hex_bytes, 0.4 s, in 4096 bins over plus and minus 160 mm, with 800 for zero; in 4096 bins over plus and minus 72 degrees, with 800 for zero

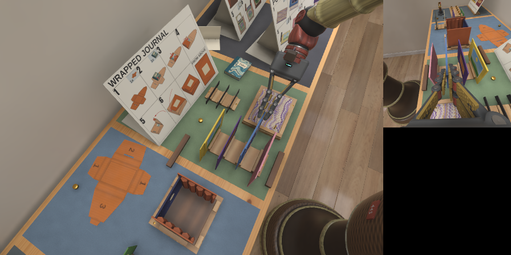R 208 580 339, -40 62 -68, -84 5 54, 4. Base. Camera 747, -2 89 45, 100 3 0

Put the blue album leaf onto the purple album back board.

79E7883A57D8914992FF4800800800
